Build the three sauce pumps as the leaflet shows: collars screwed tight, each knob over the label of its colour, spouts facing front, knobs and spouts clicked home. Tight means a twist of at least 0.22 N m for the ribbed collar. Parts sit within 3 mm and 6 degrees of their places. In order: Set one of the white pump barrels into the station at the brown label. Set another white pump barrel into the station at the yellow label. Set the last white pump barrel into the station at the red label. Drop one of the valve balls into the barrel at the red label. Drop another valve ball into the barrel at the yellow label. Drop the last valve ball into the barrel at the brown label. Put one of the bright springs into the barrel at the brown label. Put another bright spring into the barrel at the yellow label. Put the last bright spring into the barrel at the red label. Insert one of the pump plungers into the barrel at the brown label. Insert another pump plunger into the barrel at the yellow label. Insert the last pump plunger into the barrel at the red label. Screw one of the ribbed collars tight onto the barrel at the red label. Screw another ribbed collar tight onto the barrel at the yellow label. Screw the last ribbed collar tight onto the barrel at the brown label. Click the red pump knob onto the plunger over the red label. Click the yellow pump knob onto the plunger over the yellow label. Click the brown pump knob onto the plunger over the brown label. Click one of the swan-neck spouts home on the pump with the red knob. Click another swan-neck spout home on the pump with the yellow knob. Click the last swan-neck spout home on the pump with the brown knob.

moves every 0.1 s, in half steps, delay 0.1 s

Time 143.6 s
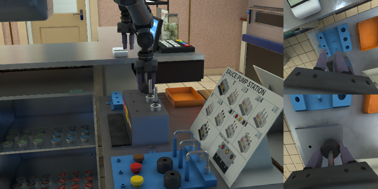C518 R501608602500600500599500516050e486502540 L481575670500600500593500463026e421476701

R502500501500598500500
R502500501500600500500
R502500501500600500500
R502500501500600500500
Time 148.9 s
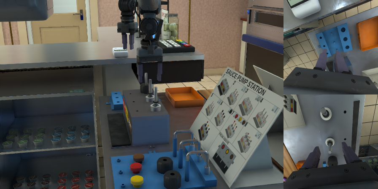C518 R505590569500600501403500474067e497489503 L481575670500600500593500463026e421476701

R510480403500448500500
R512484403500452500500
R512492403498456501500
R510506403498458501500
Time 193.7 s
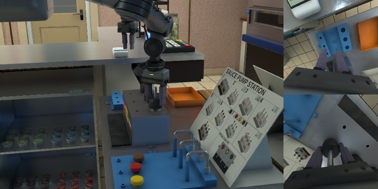C518 R510606548501600500423500564051e493509482 L481574670500600500593500463026e421475701

R493504494499594502500
R493504494499570502500
R493504496499542502510
R493504496499518502508
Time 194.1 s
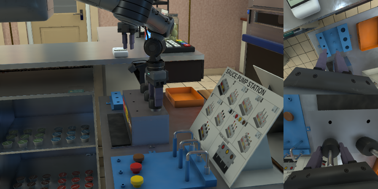C518 R510606548501600500473500596051e492512482 L481574670500600500593500463026e421475701

hold
hold
R502498501500494500500
R502498501500456500500e505484504
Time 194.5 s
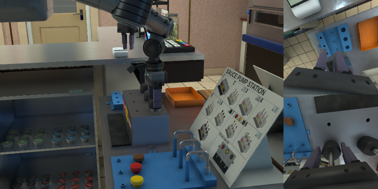C518 R509606547500600500477500597059e491513482 L481575670500600500593500463026e421475701

R500500500500416500500
R500500500500396500500
R500500500500394500500e508474507
R500500500499394502500
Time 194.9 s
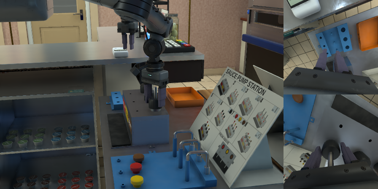C518 R509606548500600500424500565059e493509482 L481575670500600500593500463026e421475701

R500498500500394500500
R500498500500392500500
R499500498500392500500e508470509
R500500500500394500500
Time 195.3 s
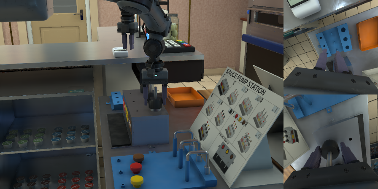C518 R509606548500600500401500489059e494504484 L481575670500600500593500463026e421475701

R502500501500394500500
R499500502500394500500
R500500500500394500500e506468514
R501498498500394500500
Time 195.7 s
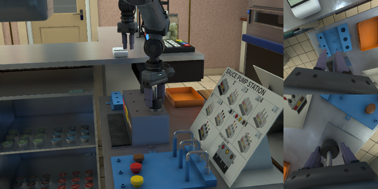C518 R509606548500600500439500421059e496498487 L481575670500600500593500463026e421475701

R500498500500394500500
R499500502500394500500
R500500500500394500500e503486511
R500500500500394500500e501494504
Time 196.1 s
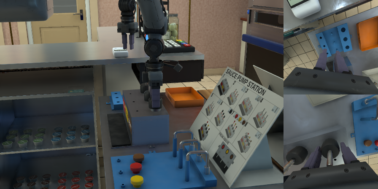C518 R509606548500600500516500401059e497492490 L481575670500600500593500463026e421475701

R500500500499394502500e499498502
R500500500500394500500e499504496
R500500500500394500500
R499500498500394500500e499502496
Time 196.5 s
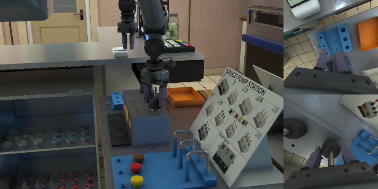C518 R509606548500600500582500443059e497491491 L481575670500600500593500463026e421475701

R502498501500394500500e499506496
R501500498500394500500e499502496
R499500502500392500500e501496504
R500500500500392500500e501494504
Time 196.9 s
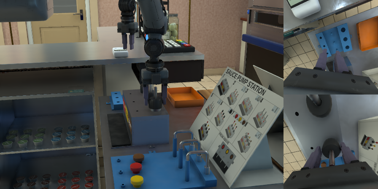C518 R509606547500600500598500520059e497491490 L481575670500600500593500463026e421475701

R500500500499400502500
R500500500499428502500
R500500500500458500500
R500500500500482500500
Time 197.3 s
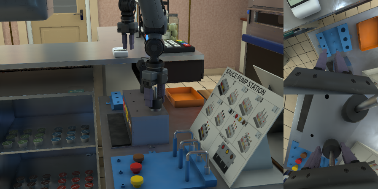C518 R509606548500600500567500575059e497489492 L481575670500600500593500463026e421475701

R500500500
hold
R500500500500500500489
hold
hold
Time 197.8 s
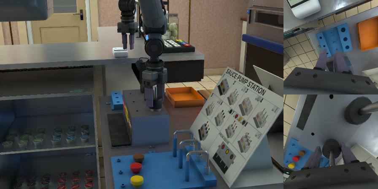C518 R509606547500600499563501578059e497488493 L481575670500600500593500463026e421475701

hold
R499500498500500500500
hold
hold
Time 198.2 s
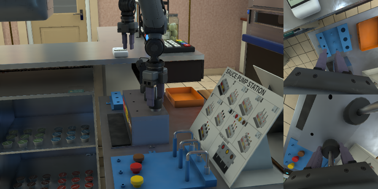C518 R509606548500600500563500578050e497488493 L481574670500600500593500463026e421475701

R497500495500500500496
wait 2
R497500495500546500500
R497500495500590500500
R497500495500606500500
R497500495500608500500
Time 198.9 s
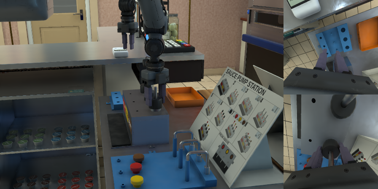C518 R509606548500600500590500545050e497491491 L481574670500600500593500463026e421475701

R497502495500608500500
R497502495500608500500
R497502495500608500500
R495502494500608500500
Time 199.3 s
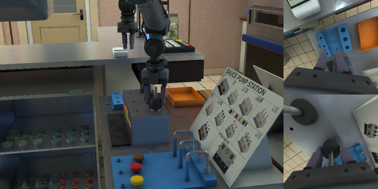C518 R509606548500600500594500466050e496498487 L481574670500600500593500463026e421475701

R495502494500608500500
R495502496499608502500
R495502496499608502500e494522492
R495502496499608502500
